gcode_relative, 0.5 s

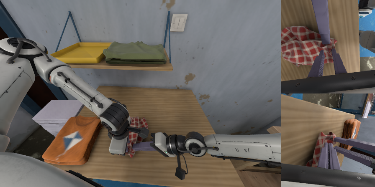R 309 111 899, -12 81 -57, -14 56 82, 2. L 296 156 908, 8 2 -100, -96 -26 -9, 24. Base. Head 20 40. Camera 150 29 1383, 72 26 -64, 34 -94 0

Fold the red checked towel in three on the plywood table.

T1 G91 G1 X0.0 Y0.0 Z0.0 A0.0 B0.0 C0.0 S0.0
T2 G91 G1 X12.3 Y13.8 Z36.6 A0.5 B0.1 C-9.5 S34.5
